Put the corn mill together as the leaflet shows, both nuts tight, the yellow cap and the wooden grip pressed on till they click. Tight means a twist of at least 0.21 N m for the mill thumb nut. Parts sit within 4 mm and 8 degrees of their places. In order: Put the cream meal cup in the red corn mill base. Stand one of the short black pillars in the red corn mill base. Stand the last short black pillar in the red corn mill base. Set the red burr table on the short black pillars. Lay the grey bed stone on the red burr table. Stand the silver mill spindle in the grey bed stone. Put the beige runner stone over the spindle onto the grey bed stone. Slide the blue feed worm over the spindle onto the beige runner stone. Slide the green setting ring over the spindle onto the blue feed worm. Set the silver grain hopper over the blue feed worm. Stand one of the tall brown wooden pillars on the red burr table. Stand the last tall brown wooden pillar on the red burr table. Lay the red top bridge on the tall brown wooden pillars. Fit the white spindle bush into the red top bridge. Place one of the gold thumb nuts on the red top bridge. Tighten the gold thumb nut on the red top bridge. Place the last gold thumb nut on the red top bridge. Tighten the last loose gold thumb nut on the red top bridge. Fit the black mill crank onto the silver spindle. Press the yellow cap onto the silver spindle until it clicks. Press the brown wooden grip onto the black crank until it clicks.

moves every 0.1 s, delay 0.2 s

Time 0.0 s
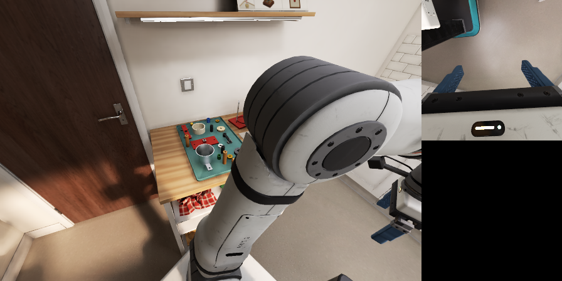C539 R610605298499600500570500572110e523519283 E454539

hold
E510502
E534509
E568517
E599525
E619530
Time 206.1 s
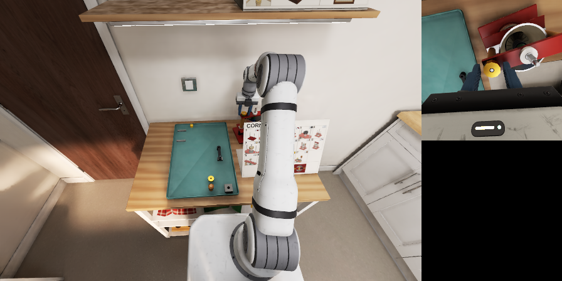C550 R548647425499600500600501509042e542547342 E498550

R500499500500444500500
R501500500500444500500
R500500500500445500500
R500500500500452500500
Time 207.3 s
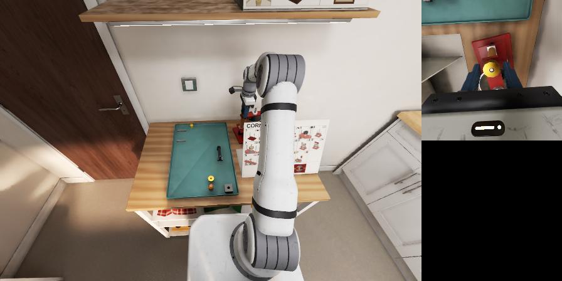C550 R548647425500600499489501599038e542547342 E498550

R500500499500503500500
R500500500500514500500
R500500500500528500500
R500500500500542500500
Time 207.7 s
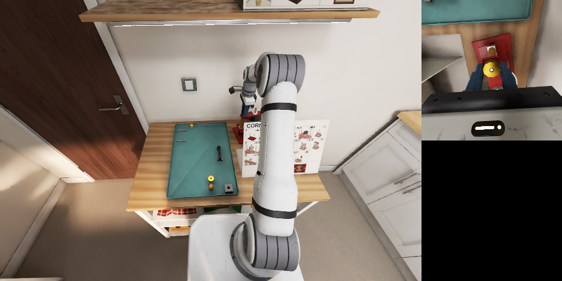C550 R548647425500600499490501600030e542547342 E498550

R500500500500551500500
R500500500500556500500
R500500500500557500500
R500500500500557500500
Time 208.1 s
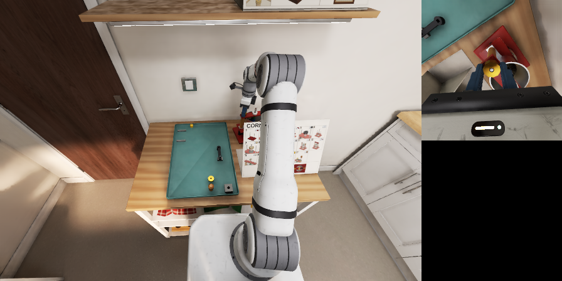C550 R548647425500600499544501590030e542547342 E498550

R500500500500557500500
R500500500500557500500
R500500500500556500500
R500500500500556500500
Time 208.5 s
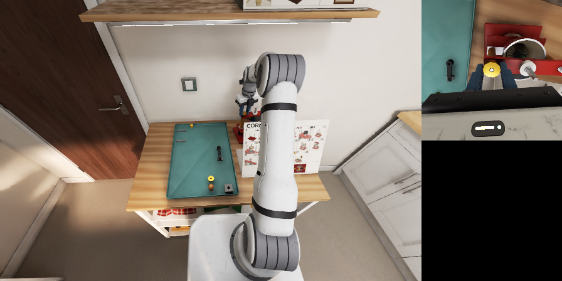C550 R548647425500600500596500527030e542547342 E498550

R500500500500557500500
R500500500500557500500
R500500500500557500500
R500500500500557500500
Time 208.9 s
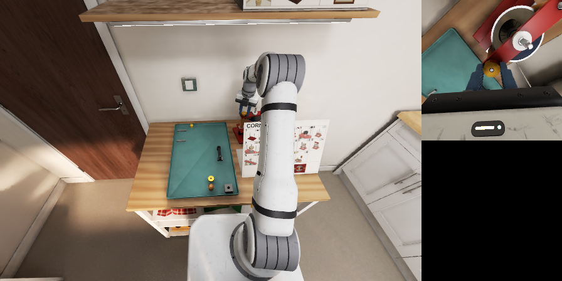C550 R548647425500600500585500448030e542547342 E498550

R500500500500557500500
R500500500500557500500
R500500499500557500500
R500500499500556500500
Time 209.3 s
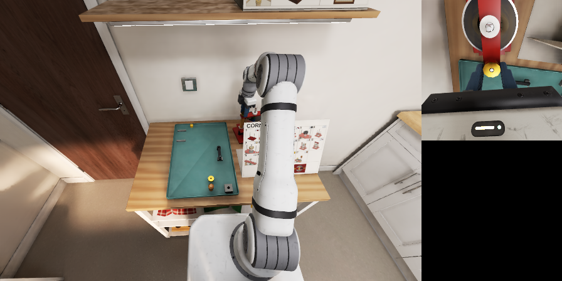C550 R548648425500600500519500402030e542547342 E498550

R500500499500556500500
R500500499500557500500
R500500499500556500500
R500500499500548500500
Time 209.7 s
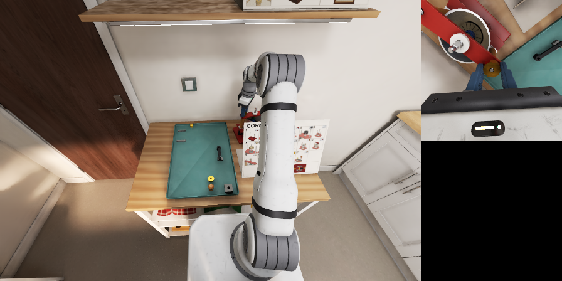C550 R548648425500600500441500420030e542547342 E498550

R500500499500537500500
R500500499500521500500
hold
hold
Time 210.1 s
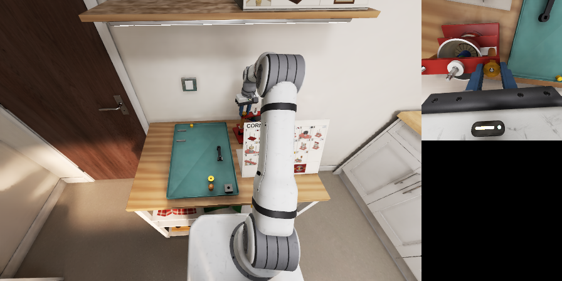C550 R548648425500600500403500476030e542547342 E498550

hold
R500500499500500500514
R500500499500500500512
hold
hold
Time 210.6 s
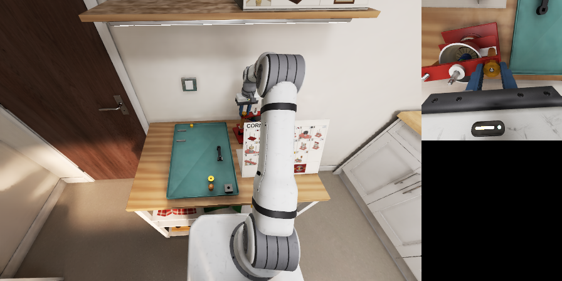C550 R548648425500600500401500483030e542547342 E498550

R500499500500492500500
R500499500500479500500
R500500500500465500500
R500500500500453500500
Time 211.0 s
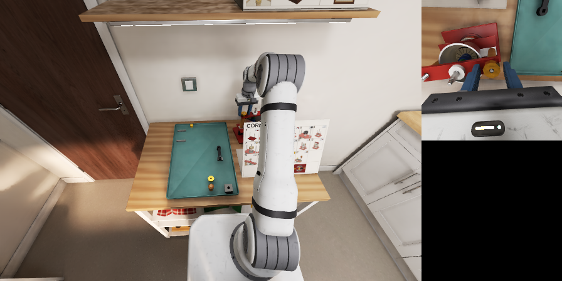C550 R548648425500600499402500479042e542547342 E498550

R500500500500446500500
R500499500500443500500
R500500500500443500500
R500500500500443500500
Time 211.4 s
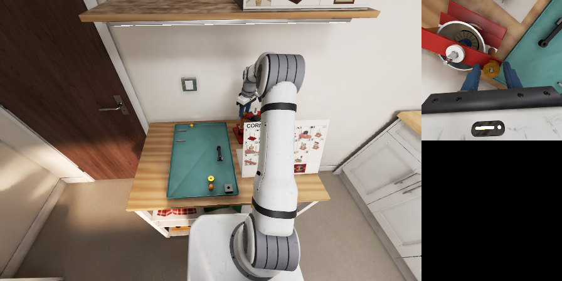C550 R548648425500600500434500425042e542547342 E498550

R500500499500443500500
R500499499500443500500
R500499500499444500500
R500500500499444500500
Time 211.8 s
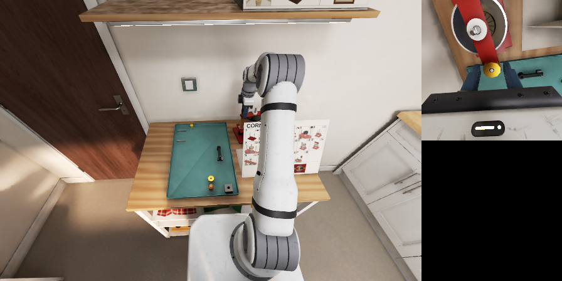C550 R548648425500600500511500401042e542547342 E498550

R500501500500443500500
R500500500500443500500
R500499499500443500500
R500500500500443500500
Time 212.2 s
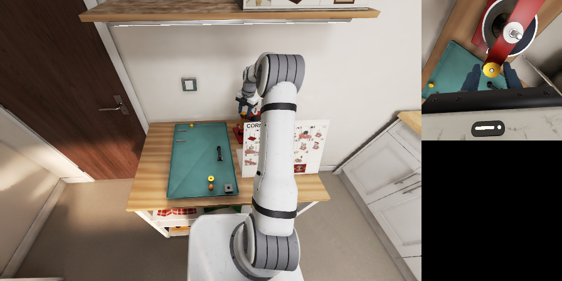C550 R548648425500600499581500441042e542547342 E498550

R501500500500444500500
R501499500500444500500
R500499500500443500500
R500500500500443500500
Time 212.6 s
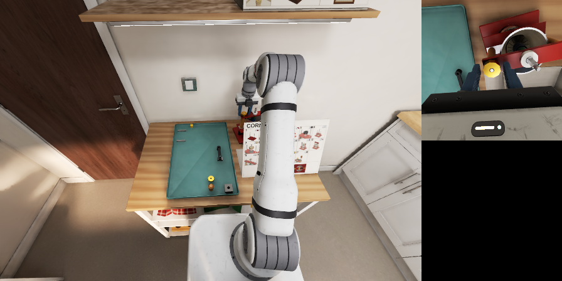C550 R548648425500600500598500519042e542547342 E498550

R500500499500443500500
R500500500500444500500
R500499500500449500500
R500500500500457500500
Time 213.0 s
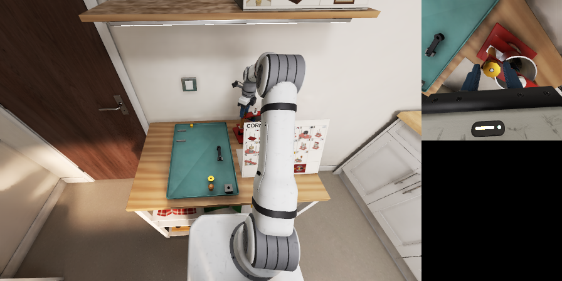C550 R548648425500600499552501586042e542547342 E498550

R500500500500470500500
R500500500500486500500
hold
hold
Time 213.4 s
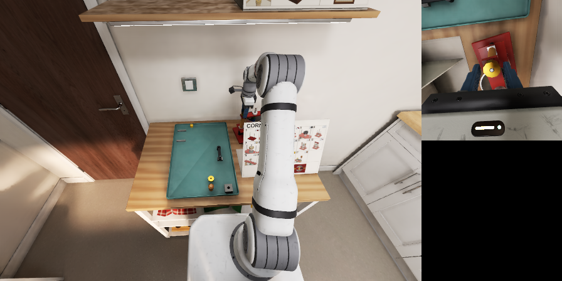C550 R548648425500600499492501600042e542547342 E498550

R500499499500501500460
R500499499500500500460
R500500500500500500460
R500500500500500500463
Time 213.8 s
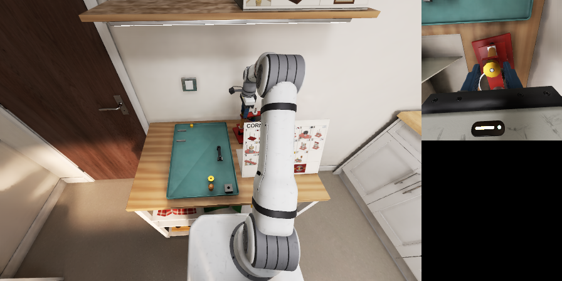C550 R548648425500600499489501599042e542547342 E498550

hold
hold
R500500499500508500500
R500500499500521500500
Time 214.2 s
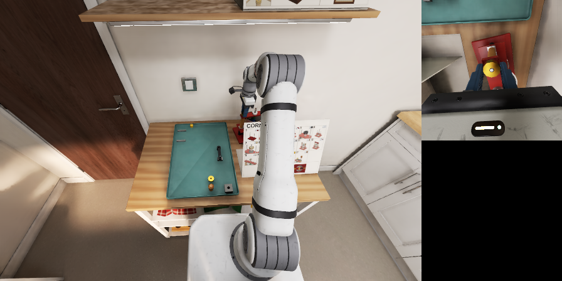C550 R548648425500600499489501599030e542547342 E498550

R500500499500535500500
R500500499500547500500
R500500499500555500500
R500500499500557500500
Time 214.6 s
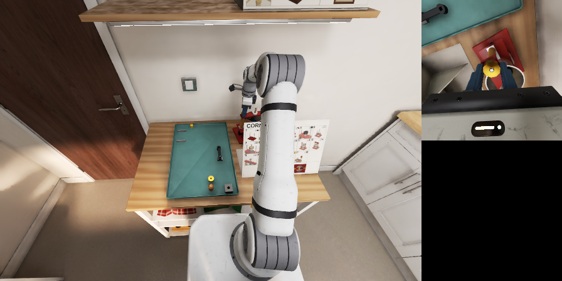C550 R548648425500600499525501597030e542547342 E498550

R500500499500557500500
R500500499500557500500
R500500499500557500500
R500500499500556500500
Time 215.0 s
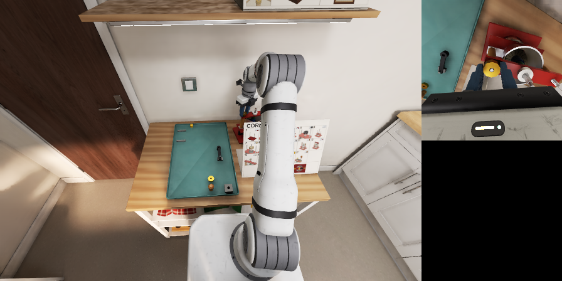C550 R548648425500600499589500547030e542547342 E498550

R500500499500556500500
R500500499500557500500
R500500499500557500500
R500500499500557500500
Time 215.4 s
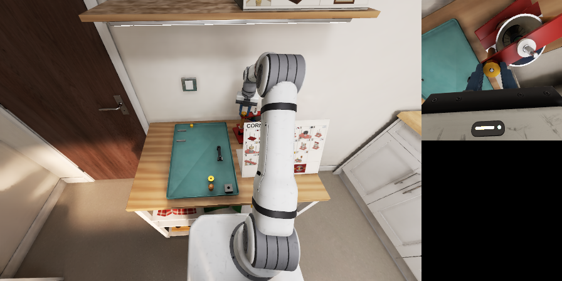C550 R548648425500600500594500467030e542547342 E498550

R500500499500557500500
R500500499500557500500
R500500499500557500500
R500500499500557500500
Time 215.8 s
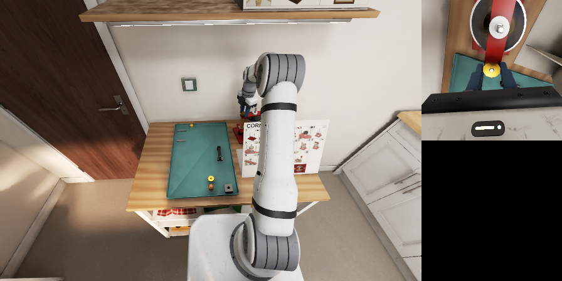C550 R548648425500600500539500408030e542547342 E498550

R500500499500556500500
R500500499500556500500
R500500499500557500500
R500500499500557500500
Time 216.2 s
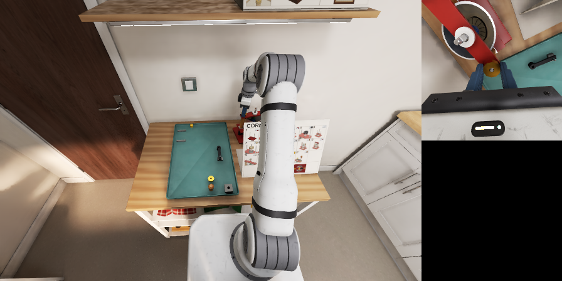C550 R548648425500600500458500409030e542547342 E498550

R500500499500552500500
R500500499500543500500
R500500499500529500500
R500500499500514500500
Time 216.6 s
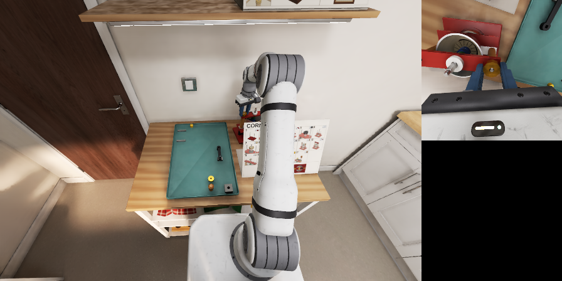C550 R548648425500600499406500465030e542547342 E498550

hold
hold
R500500499500499500514
R500500499500499500512
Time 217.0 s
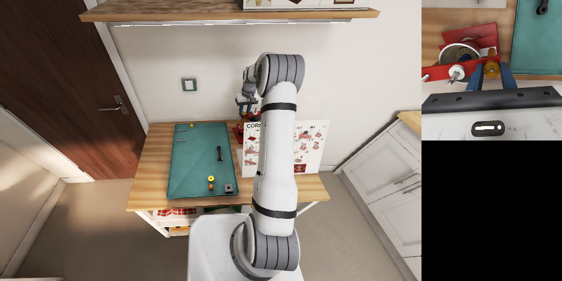C550 R548648425500600499401500483030e542547342 E498550

hold
hold
R500500500500498500500
R500500500500486500500
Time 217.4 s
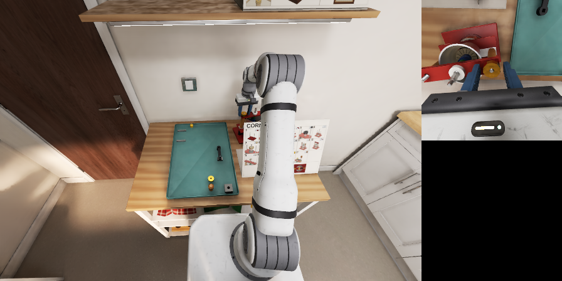C550 R548648425500600499401500483042e542547342 E498550

R500499500500472500500
R500499500500459500500
R500499500500450500500
R500500500500447500500
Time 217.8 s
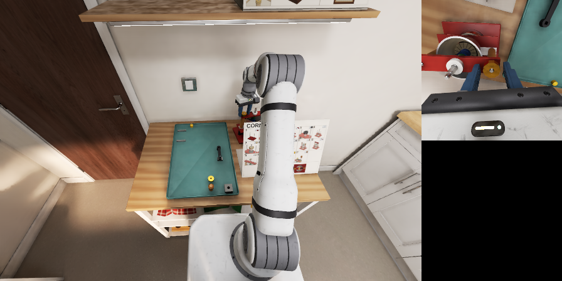C550 R548648425500600499410500457042e542547342 E498550

R500500500500446500500
R500500500500446500500
R500500499500446500500
R500500499500445500500
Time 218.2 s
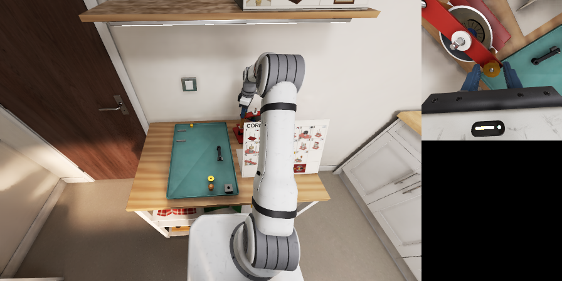C550 R548648425500600500466500406042e542547342 E498550

R500499500499445500500
R500499500499446500500
R500500500500446500500
R500500500500446501500
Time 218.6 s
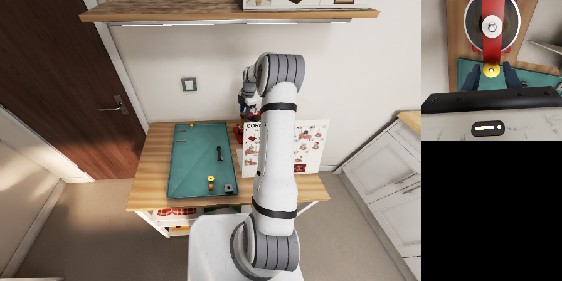C550 R548648425500600499544499410042e542547342 E498550

R500500499500446500500
R501500500500446500500
R500499500500445500500
R500500500500445500500
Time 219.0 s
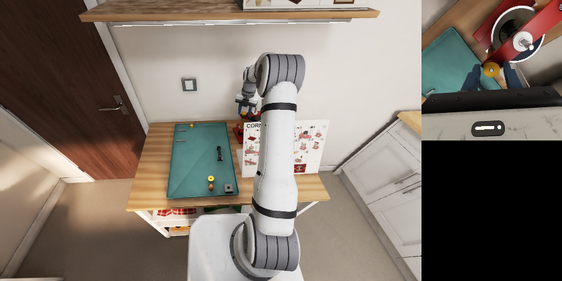C550 R548648425500600500595500468042e542547342 E498550

R500500500500446500500
R500500500500446500500
R500499500500446500500
R500500499500446500500
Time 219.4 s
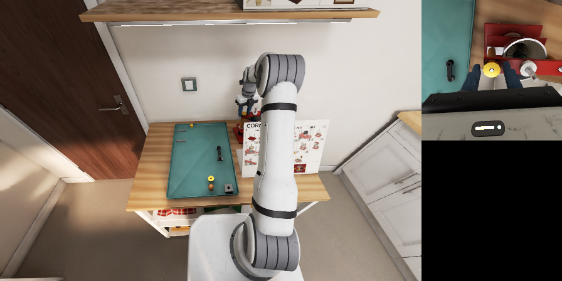C550 R548648425500600499589500545042e542547342 E498550

R500500499500446500500
R500500500500445500500
R500499500500447500500
R500500500500454500500
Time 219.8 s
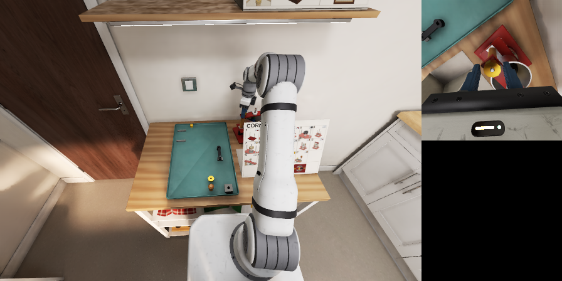C550 R548648425500600499530501595042e542547342 E498550

R500500500501464500500
R500500500501479500500
R500499500500492500500
hold
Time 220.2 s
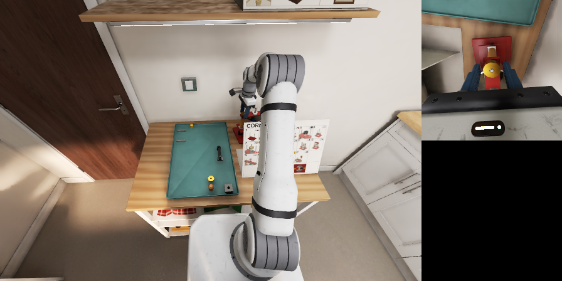C550 R548648425500600500470500595042e542547342 E498550

R500500500500500500460
R500500499500501500460
R500499499500501500460
R500499500500500500500
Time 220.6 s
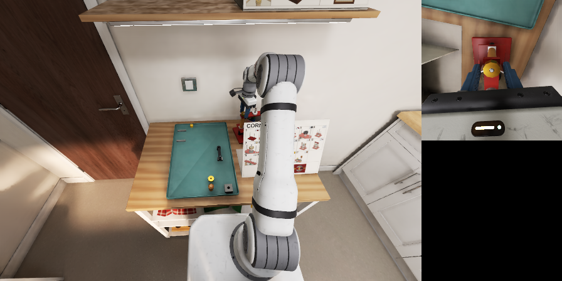C550 R548648425500600499467501594042e542547342 E498550

R500500500500500500467
hold
R501500499500502500500
R501500499500514500500
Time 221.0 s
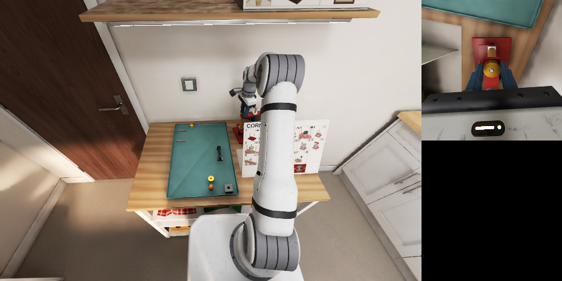C550 R548648425500600499467501595031e542547342 E498550

R501500499500528500500
R501500499500541500500
R501500499500549500500
R501500499500553500500
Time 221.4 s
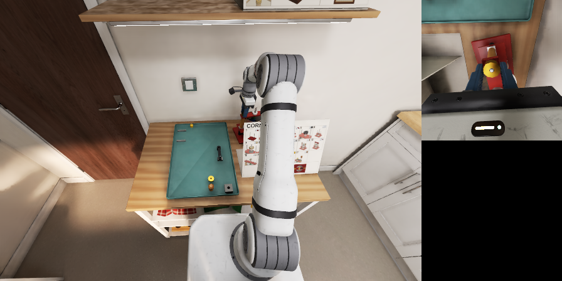C550 R548648425500600499494501600031e542547342 E498550

R501500499500554500500
R501500499500554500500
R500500499500554500500
R500500499500554500500
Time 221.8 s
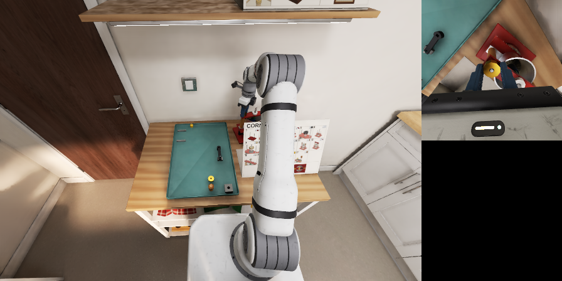C550 R548648425500600500564500577031e542547342 E498550

R500500499500554500500
R500500499500554500500
R500500499500554500500
R500500499500553500500
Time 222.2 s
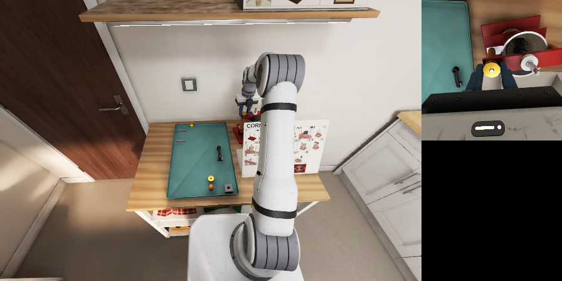C550 R548648425500600500600500509031e542547342 E498550

R500500499500553500500
R500500499500553500500
R500500499500553500500
R500500499500554500500
